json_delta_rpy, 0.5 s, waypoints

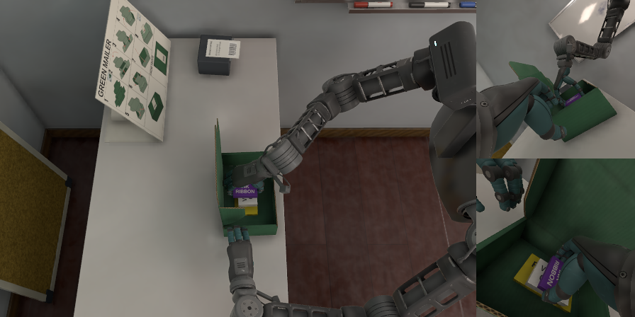R 597 4 831, 0 -1 -100, 100 4 0, 69, tips 16 5 124, 21 89 125, 4 88 125, -13 88 122. L 609 175 873, 9 -63 -77, -7 77 -64, 49, tips 15 -15 124, 21 -79 125, 4 -79 125, -13 -80 122. Base. Camera 615 545 2147, 0 -44 -90, -100 0 0

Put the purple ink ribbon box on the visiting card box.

{"right": {"position": {"x": 0.5, "y": 0.0, "z": -1.1}, "rotation": {"roll": 0.1, "pitch": -0.1, "yaw": 0.0}, "grip": 0.80, "thumb": {"thumb_x": -0.1, "thumb_y": -5.1, "thumb_z": -0.3}, "index": {"index_x": -0.1, "index_y": 4.4, "index_z": -0.1}, "middle": {"middle_x": 0.3, "middle_y": 4.4, "middle_z": 0.3}, "ring": {"ring_x": 0.0, "ring_y": 5.2, "ring_z": 0.0}}, "left": {"position": {"x": -0.1, "y": 0.3, "z": 0.4}, "rotation": {"roll": -0.2, "pitch": -0.3, "yaw": 0.4}, "thumb": {"thumb_x": 0.0, "thumb_y": 0.7, "thumb_z": -0.2}, "index": {"index_x": -0.2, "index_y": -0.9, "index_z": 0.7}, "middle": {"middle_x": 0.0, "middle_y": -0.3, "middle_z": 0.0}, "ring": {"ring_x": -0.2, "ring_y": -0.4, "ring_z": 0.0}}, "base": {"forward": -0.3, "left": 0.0, "turn_left": 0.0}}
